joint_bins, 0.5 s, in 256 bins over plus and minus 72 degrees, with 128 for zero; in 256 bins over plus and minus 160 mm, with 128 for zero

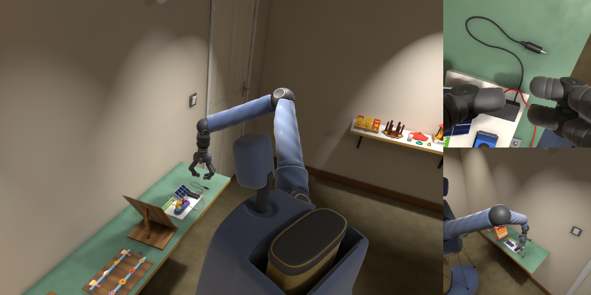R joints 130 39 -144 105 -58 23 -69, 760 -359 890, 0 0 -100, -80 -60 0, 21, tips 0 -23 159, 15 21 160, -15 21 160. Torso joints 568. Base. Camera -394 632 1950, 62 -61 -49, -67 -74 7

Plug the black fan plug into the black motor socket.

124 128 125 124 132 126 37 36 128 128 128 128 128 128 128 128 128 127 128 128 128
